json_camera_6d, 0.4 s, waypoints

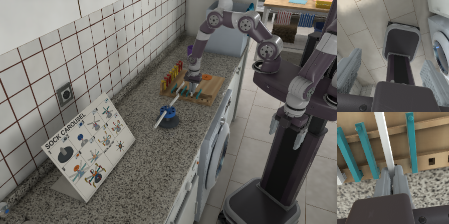R 150 -133 1706, -1 80 59, 92 24 -31, 8. L 440 99 1032, 0 80 59, -60 -48 64, 94. Base. Camera 971, 0 -80 -59
{"right": {"position": [0.150, -0.133, 1.706], "rotation": [0.390, -0.544, 0.743, 0.921, 0.240, -0.308], "gripper": 0.008}, "left": {"position": [0.440, 0.099, 1.032], "rotation": [-0.800, 0.356, -0.484, -0.601, -0.476, 0.643], "gripper": 0.094}, "base": [0.000, 0.000, 0.000]}

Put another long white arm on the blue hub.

{"right": {"position": [0.116, -0.171, 1.629], "rotation": [0.107, -0.587, 0.803, 0.994, 0.068, -0.084], "gripper": 0.000}, "left": {"position": [0.441, 0.099, 1.031], "rotation": [-0.800, 0.356, -0.484, -0.601, -0.477, 0.642], "gripper": 0.094}, "base": [0.000, 0.000, 0.000]}
